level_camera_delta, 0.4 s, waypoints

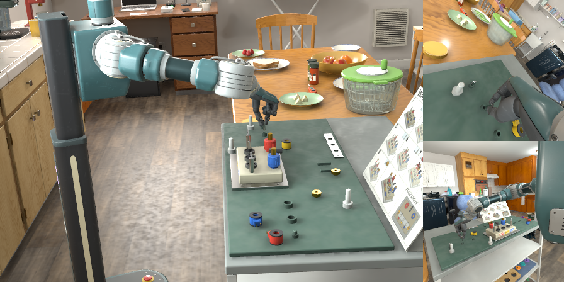R 145 682 1907, 0 100 0, 87 0 49, 0, tips 14 37 125, 16 55 126, 6 44 68, -10 40 61, -21 40 55. Base. Camera 1548, -2 36 93, 100 5 0

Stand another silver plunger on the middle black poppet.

R490436456501500500500t501506499i500494498m500500499r500501499l500501499 B500500500
